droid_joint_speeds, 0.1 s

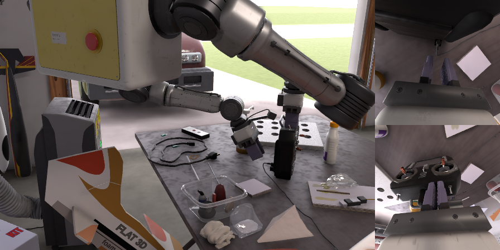R joints 45 41 -55 96 58 -95 -62, 520 -253 178, 1 0 -100, -96 -27 -1, 6. L joints 45 1 -80 71 49 -52 -7, 475 -165 68, 15 -50 -85, -96 -27 0, 21. Torso joints 420. Base. Camera -584 -651 553, 77 56 -32, 59 -81 1

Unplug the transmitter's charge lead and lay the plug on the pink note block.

[0.00, 0.00, 0.00, -0.01, 0.00, 0.00, -0.01, 0.92, 0.00, -0.01, 0.00, -0.01, 0.00, 0.00, 0.00, 0.78, -0.003, 0.000, 0.000, 0.00]
